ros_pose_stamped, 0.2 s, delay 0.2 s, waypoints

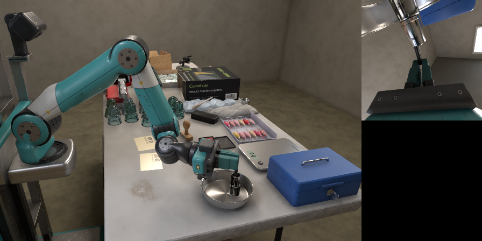R 750 -354 132, 83 -55 0, 54 82 17, 7. Camera 455 -920 538, 23 88 -42, 97 -25 0
pose: {position: {x: 0.7503, y: -0.3540, z: 0.1316}, orientation: {x: 0.262, y: 0.657, z: -0.145, w: 0.692}}
gripper: {position: 0.0071}

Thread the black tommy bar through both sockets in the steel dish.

pose: {position: {x: 0.7526, y: -0.3518, z: 0.1210}, orientation: {x: 0.262, y: 0.657, z: -0.145, w: 0.692}}
gripper: {position: 0.0003}
